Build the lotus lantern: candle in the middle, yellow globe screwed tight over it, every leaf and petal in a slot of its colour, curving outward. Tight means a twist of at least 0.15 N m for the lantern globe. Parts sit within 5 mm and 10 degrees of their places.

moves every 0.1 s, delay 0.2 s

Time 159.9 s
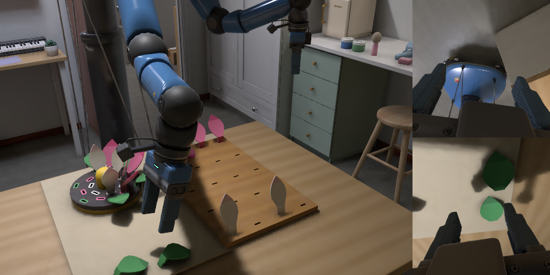C527 R467626404475595482556500417062e459566492 L570610587500600500481500402094e507574630

B493484500
B497492500
hold
hold
hold
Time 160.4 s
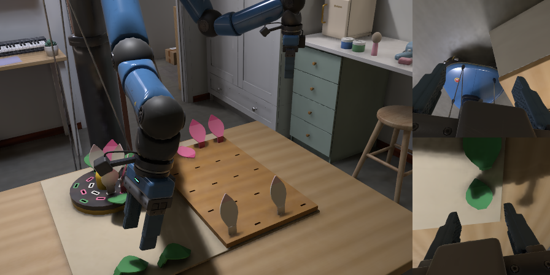C527 R461626395475595483556500417062e452566482 L564610578501600500481500402094e500574620

hold
hold
hold
hold
hold
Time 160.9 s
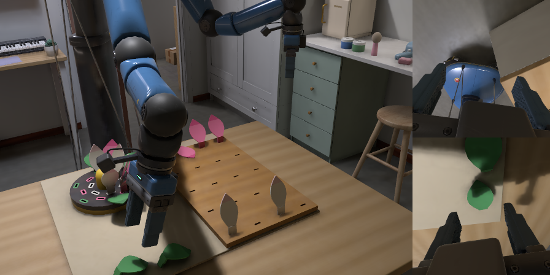C527 R462626396475595482556500417062e452566482 L565610579500600500481500402094e500574620

hold
R500504500498500504500
R499510500495500508500
R498515500491500514500
R497516499488501519500
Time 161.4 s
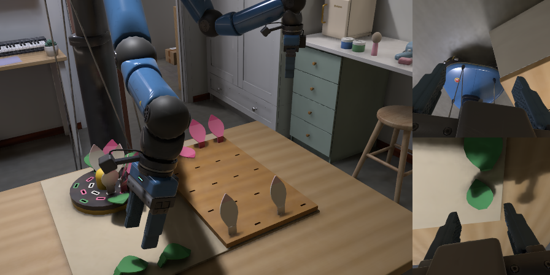C527 R462627395471594480556500417062e453566482 L565610579500600500481500402094e500574620

R497513499491500515500
R497510498495499507500
R497505499498500502500
R498501500
hold
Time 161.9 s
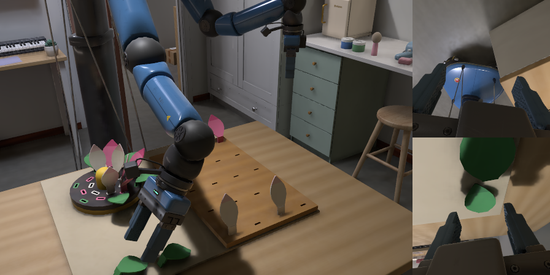C527 R460635395451581467556500417062e458567485 L565610579500600500481500402094e500574620

R500500500
hold
R500500500
R498503499
R495507497500499500500
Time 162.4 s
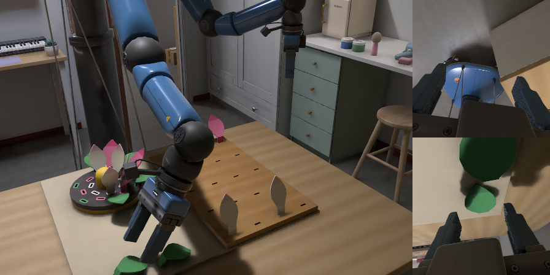C527 R460635395451581467556500417062e458567485 L565610579500600500481500402094e500574620

R492512495
R490515494500499500500
R492512495
R495508497500499500475
R498503499
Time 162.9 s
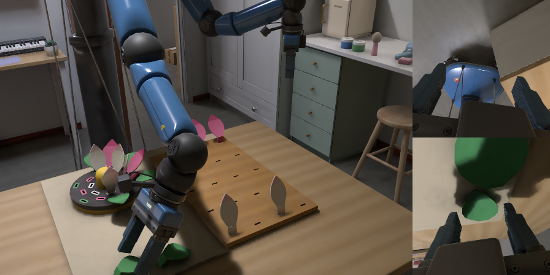C527 R456640392452581467557500418062e458563482 L565610579500600500481500402094e500574620

hold
hold
hold
hold
R500499500
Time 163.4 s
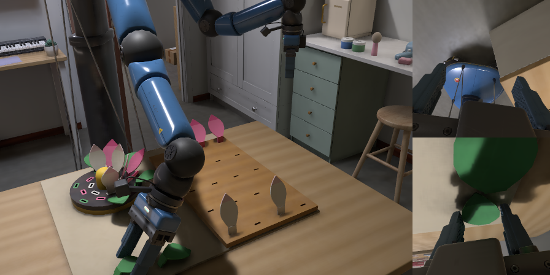C527 R455642392452581466558500418049e457562480 L565610579500600500481500402094e500574620

R500495499
R498489500499501500500
R491487504497506497500
R483489509493513493500
R475491514489523488500
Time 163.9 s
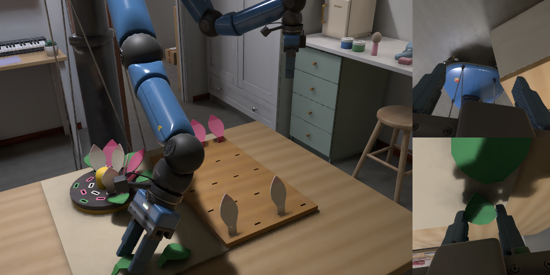C527 R455639392452581466556499417041e457564482 L565610579500600500481500402094e500574620

R471493518487532483500
R473494521487537480500
R477495523488538480500
R482496524489539481500
R485496525490540482500
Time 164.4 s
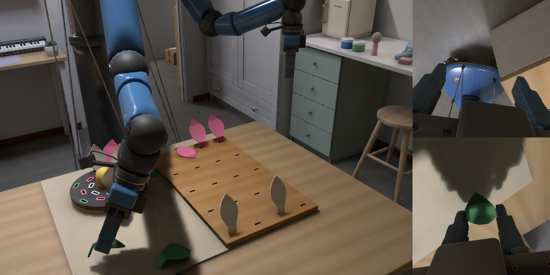C527 R441634401461588472501471404041e446576493 L565610579500600500481500402094e500574620

R487496525492541483500
R488496525493542483500
R488496526495542484500
R487496526496542485500
R486495525497543486500
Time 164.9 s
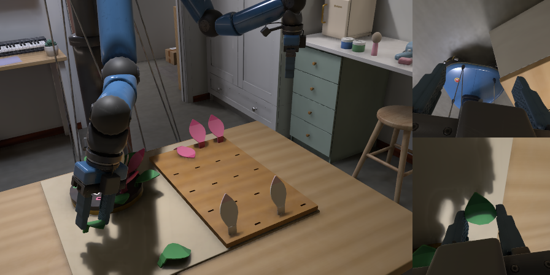C527 R433632414476595483426470440041e438583503 L565610579500600500481500402094e500574620

R484495526499544486500
R482495527501543487500
R481495528502542489500
R481495527502537492500
R482496525503530494500
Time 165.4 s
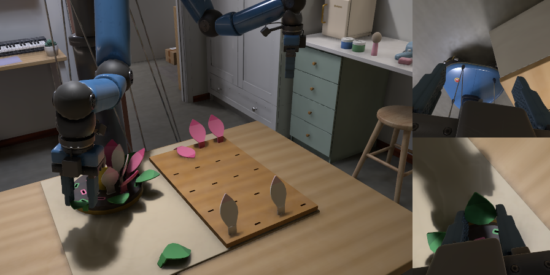C527 R424630429492600494402493516041e432586510 L565610579500600500481500402094e500574620

R490501519502518496500
R498505512501508498500
R501504506
R501501502
hold
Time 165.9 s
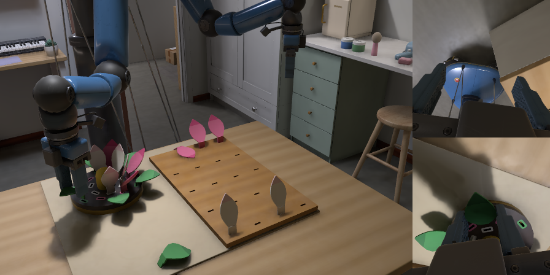C527 R418630439500600500415500552041e429589516 L565610579500600500481500402094e500574620

R500500500
hold
hold
hold
R499500499
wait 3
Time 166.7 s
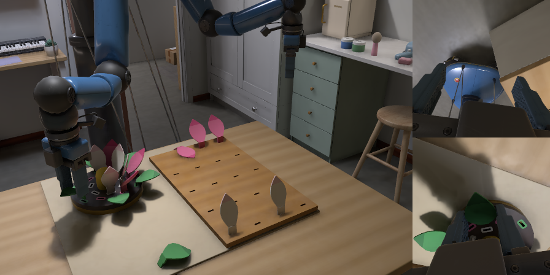C527 R418630439500600500415500552041e429589517 L565610579500600500481500402094e500574620

hold
R500502501499499501500
R500504500
R500504500
R500505500
R500506500
R500505500
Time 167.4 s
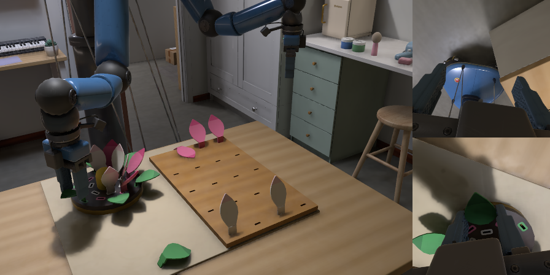C527 R418631439499600499414500551041e429589517 L565610579500600500481500402094e500574620

R500505500
R499504501
hold
R500500500
hold
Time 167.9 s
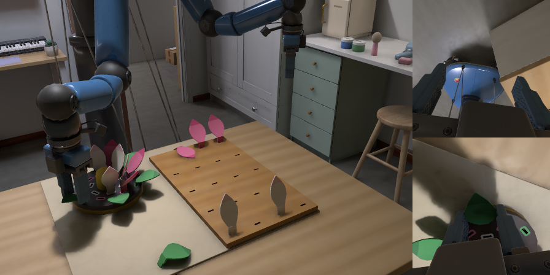C527 R418634439499600499414500551041e429589518 L565610579500600500481500402094e500574620

R500500500500500500515
hold
hold
hold
hold
hold
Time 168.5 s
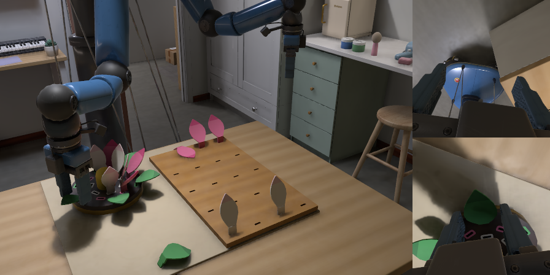C527 R418635439499600499414500551056e429589518 L565610579500600500481500402094e500574620

R500499500
R500494500
R500487500500500500506
R506484495500495501500
R515484489500487502500
R525489482499476503500
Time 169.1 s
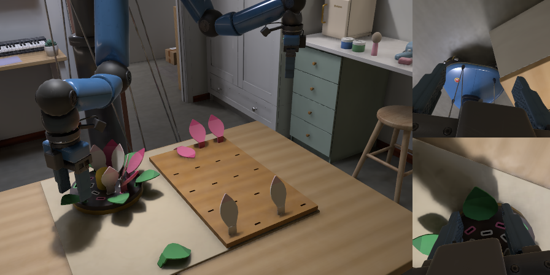C527 R418631439499600499414500551056e429589518 L565610579500600500481500402094e500574620

R532496476499466504500
R533500474500460505500
R531502475501457505500
R529502477501456506500
R527502479501456507500
